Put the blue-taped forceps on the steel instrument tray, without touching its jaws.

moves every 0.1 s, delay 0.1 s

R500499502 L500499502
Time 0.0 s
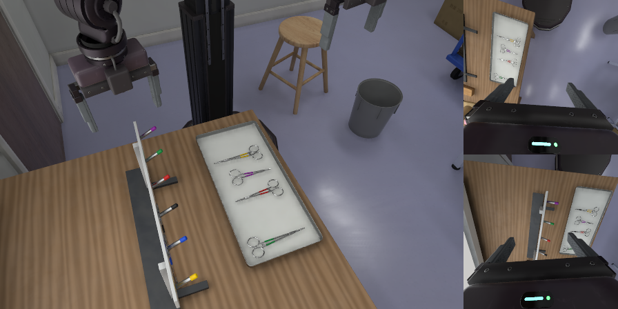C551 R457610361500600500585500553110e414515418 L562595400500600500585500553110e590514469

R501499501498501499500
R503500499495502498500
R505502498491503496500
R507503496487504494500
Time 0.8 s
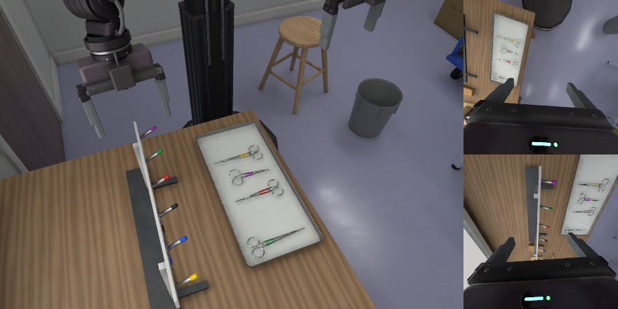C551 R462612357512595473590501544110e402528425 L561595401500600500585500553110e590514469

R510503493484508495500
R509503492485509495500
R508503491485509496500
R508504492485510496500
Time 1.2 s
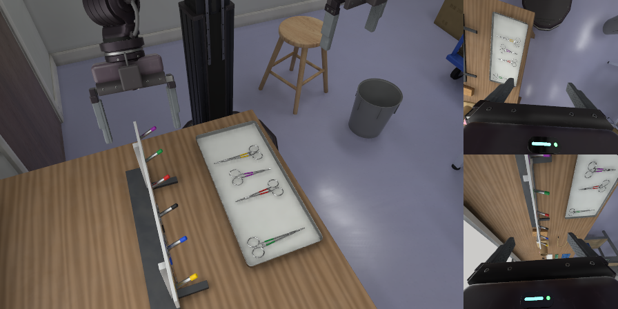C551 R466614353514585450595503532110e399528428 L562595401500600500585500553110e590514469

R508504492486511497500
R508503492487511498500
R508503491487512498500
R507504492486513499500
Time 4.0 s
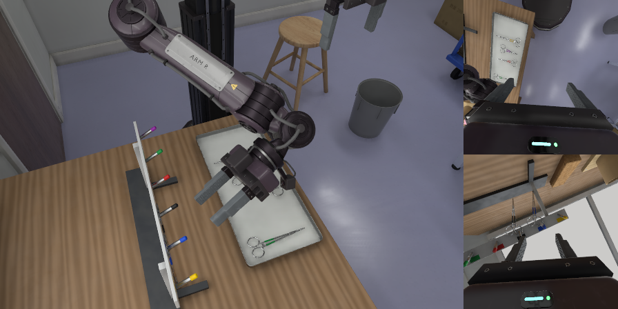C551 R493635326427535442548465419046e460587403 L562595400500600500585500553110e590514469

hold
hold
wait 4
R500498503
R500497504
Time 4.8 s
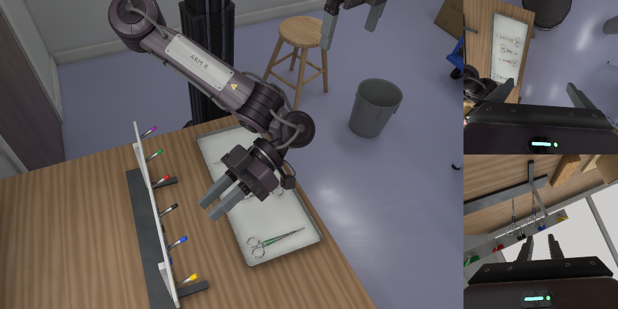C551 R493635326427535441548465419030e460587403 L562595400500600500585500553110e590514469

R500498503
hold
hold
hold
R497507498500501500500
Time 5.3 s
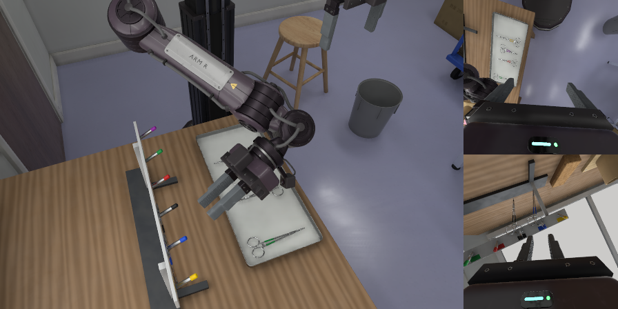C551 R493635327427535441548465419030e459588404 L562595400500600500585500553110e590514469

R493517494500502499500
R490525491500503499500
R488529489500504499500
R486526488
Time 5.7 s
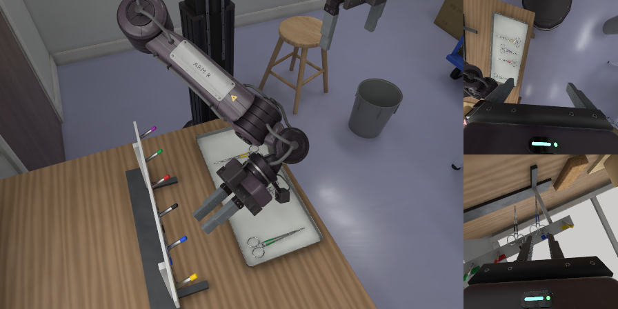C551 R490644323425536445544465417030e463589404 L562595400500600500585500553110e590514469

R485519489500501499500
R485514490
R486509492500500499500
R487506493
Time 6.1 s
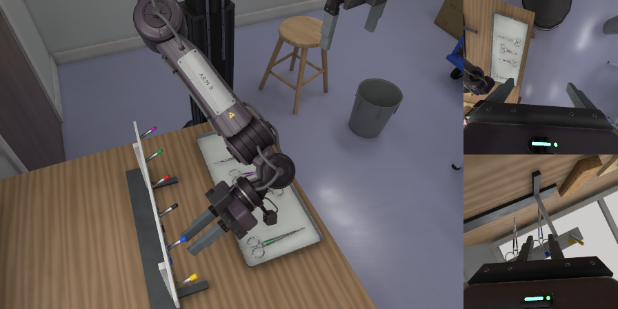C551 R483653317424536446542465416030e470590406 L562595400500600500585500553110e590514469

R487505493
R488504494
R489503495
R494501498
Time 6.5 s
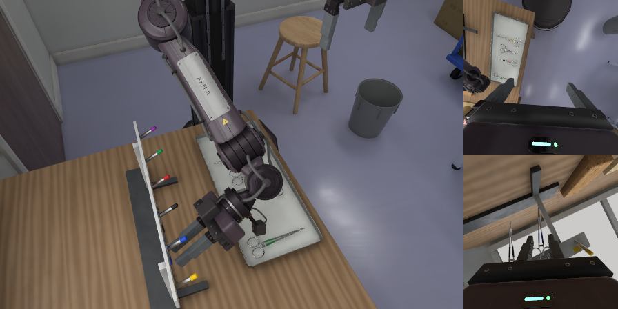C551 R478656313424537446542465416030e472590406 L562595400500600500585500553110e590514469

hold
hold
R499497503500500500470
hold
hold
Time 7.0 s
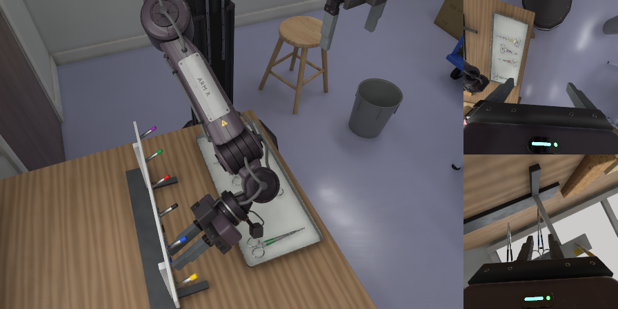C551 R477656312424537446542465416030e473590406 L562595401500600500585500553110e590514469

hold
hold
hold
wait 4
R499497504
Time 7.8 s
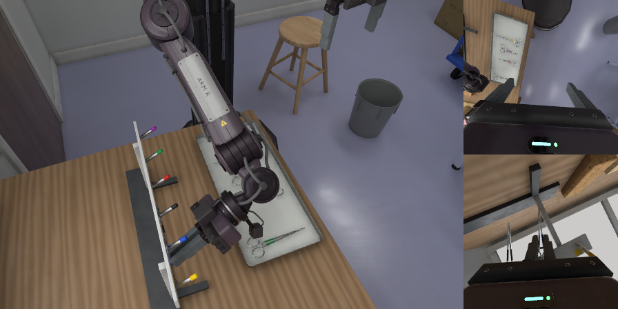C551 R477656312424537446542465416010e473590406 L562595400500600500585500553110e590514469

hold
hold
hold
hold
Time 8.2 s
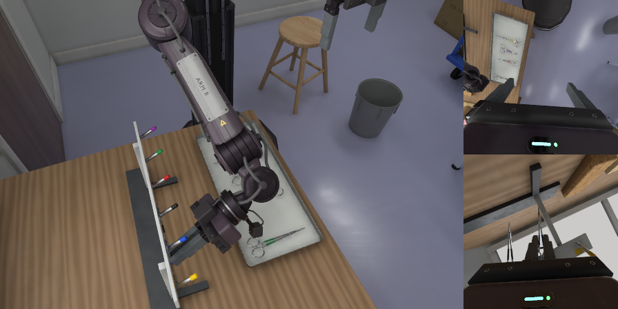C551 R477656312424537446542465416010e472590406 L562595400500600500585500553110e590514469

hold
R503492505
R507486506
R514484508
R520484510
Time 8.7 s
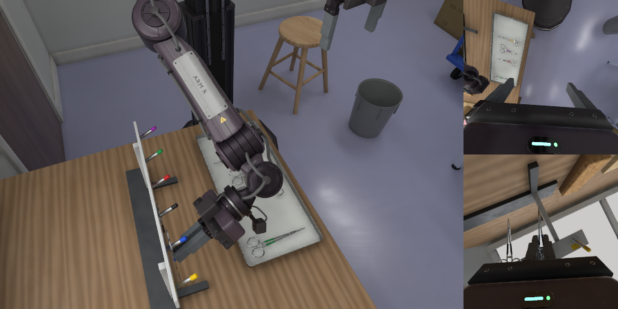C551 R479653314424537446542465416010e470589405 L562595400500600500585500553110e590514469

R524483511
R524484511500501499500
R523490513502501494500
R521497515504501489500
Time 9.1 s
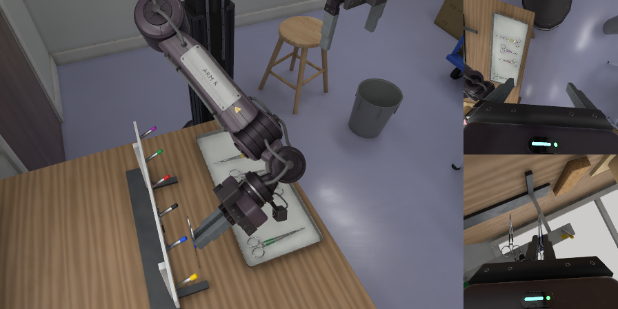C551 R490647318425539447541464416010e471588405 L562595400500600500585500553110e590514469

R516503515505501486500
R513506514506501485500
R511508513507501484500
R511509512507502484500
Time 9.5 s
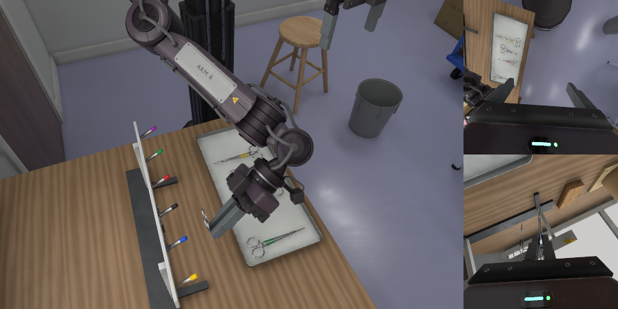C551 R497649323435559452532464412010e467592407 L562595400500600500585500553110e590514469

R511509512506502484500
R512509513506501483500
R511509513506501483500
R511508513506501484500
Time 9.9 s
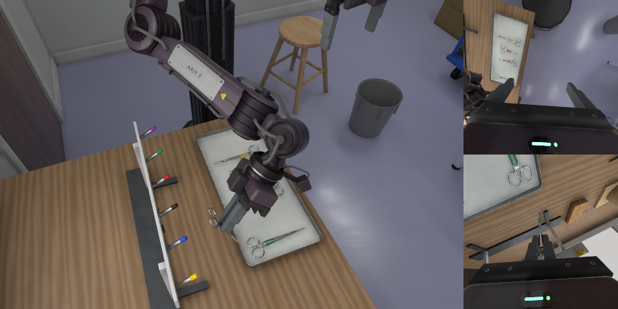C551 R502654329454580462519467408010e463600413 L562595400500600500585500553110e590514469

R512508513506501484500
R512508513506501484500
R512507513506501484500e508510513
R513507513506502484500
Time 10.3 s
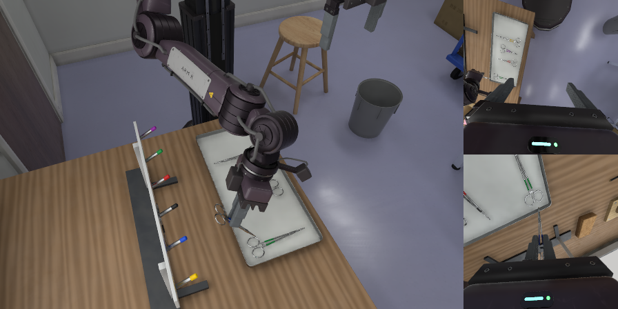C551 R507658333472591469511471405010e464605419 L562595400500600500585500553110e590514469

R513507513507502483500
R512507513507501483500
R512506513506501484500
R513506513506501484500
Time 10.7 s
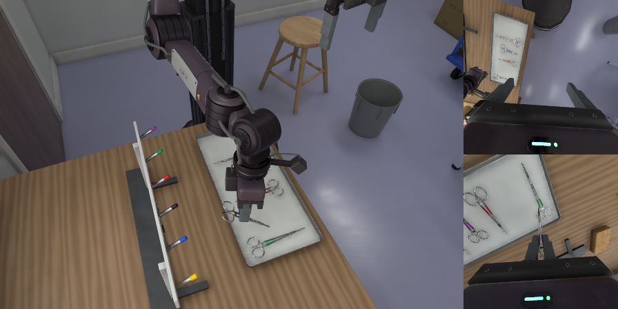C551 R512661338496598480503480402010e468610427 L562595400500600500585500553110e590514469

R513506513506501484500
R512506512506502484500
R512507512506502484500
R512508513506501484500
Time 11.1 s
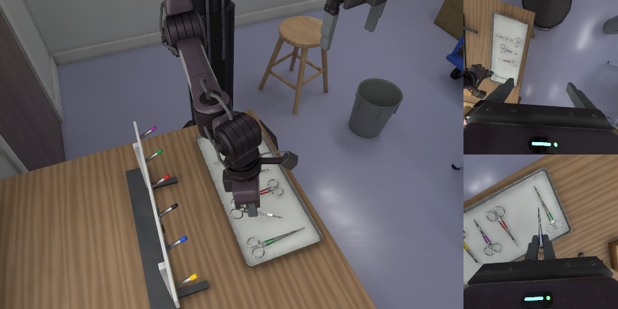C551 R518665344523597490496491401010e479613436 L562595401500600500585500553110e590514469

R512510513506501484500
R512513511506501485500
R508516508504501490500
R503516504
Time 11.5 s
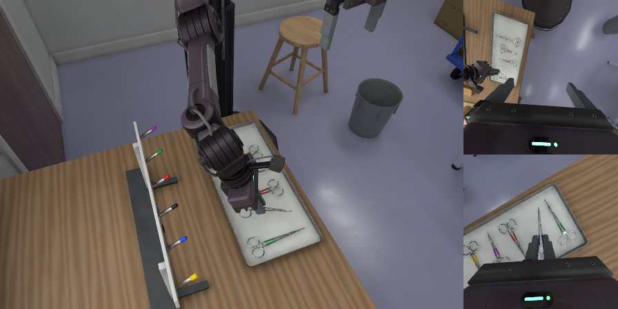C551 R523670348542591497493500400010e486612438 L562595401500600500585500553110e590514469

R501510502500500499500
hold
hold
hold
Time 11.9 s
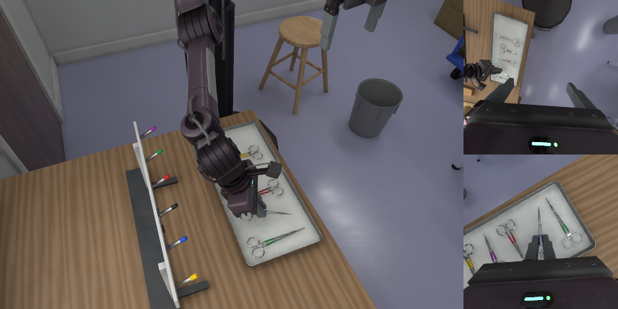C551 R523674348544590498493501400010e486612437 L562595400500600500585500553110e590514469

hold
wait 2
R500500500
hold
hold
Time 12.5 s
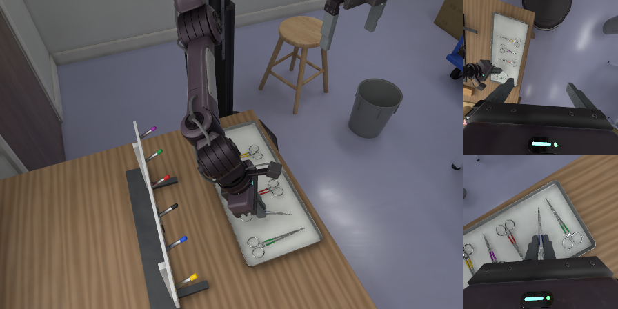C551 R523675348544590498493501400010e486612437 L562595400500600500585500553110e590514469

hold
R500504501
R500509502
R499510502499500500500e492500494
R500509502e493500494
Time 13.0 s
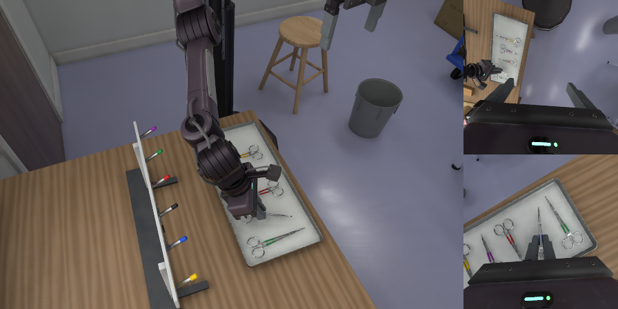C551 R523677348544590498493501400010e485612436 L562595401500600500585500553110e590514469

R500506501
R500504501
hold
hold
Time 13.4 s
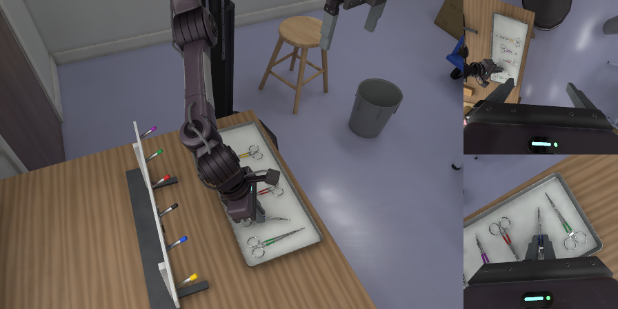C551 R523680348544590497493500400010e483612435 L562595400500600500585500553110e590514469

hold
R501499502500500500516
hold
hold
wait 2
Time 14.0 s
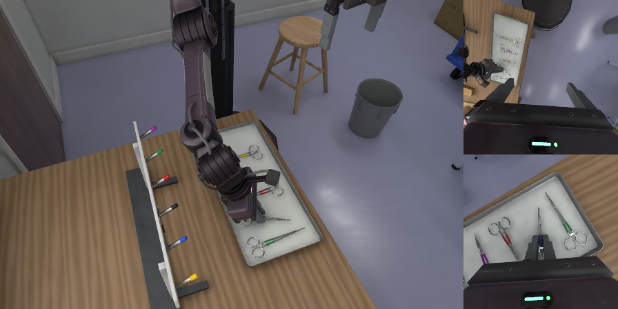C551 R523681348544590497493500400017e483612435 L562595400500600500585500553110e590514469

hold
R500492501
R500482501
R500468501500500500527
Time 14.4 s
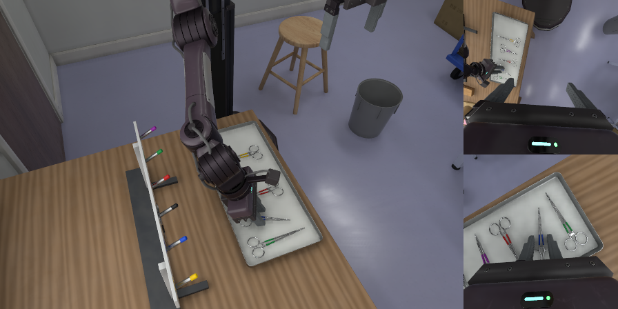C551 R523680348544590497493500400026e483612436 L562595400500600500585500553110e590514469

R500456502
R501456502
R501466502
R500479501
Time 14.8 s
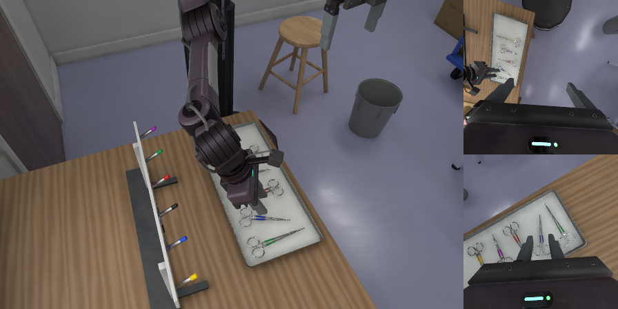C551 R523663348544590497493500400038e489611438 L562595401500600500585500553110e590514469

R500490501
R500497501
hold
hold
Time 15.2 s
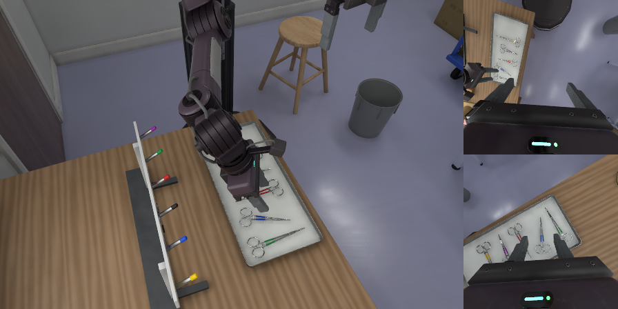C551 R523658348544590497493500400053e491610438 L562595400500600500585500553110e590514469

hold
hold
hold
hold
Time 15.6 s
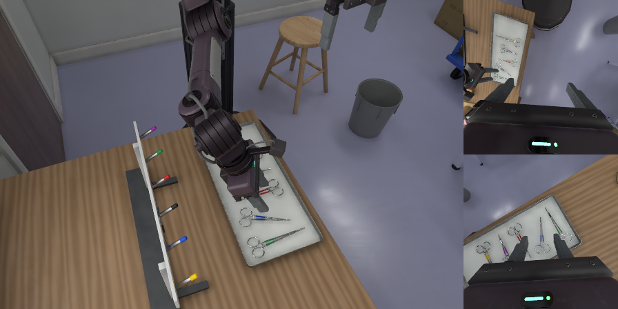C551 R523658348544590497493500400053e491610438 L562595401500600500585500553110e590514469

hold
hold
hold
hold
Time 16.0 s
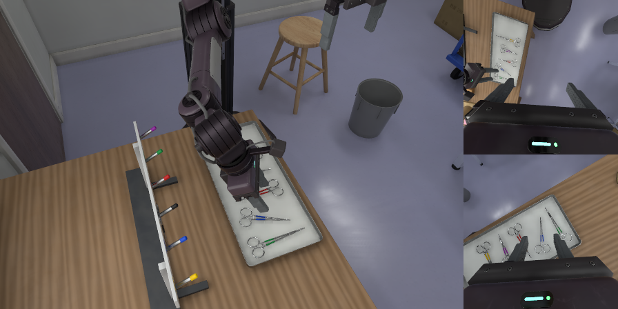C551 R523658348544590497493500400053e491610438 L562595400500600500585500553110e590514469

done
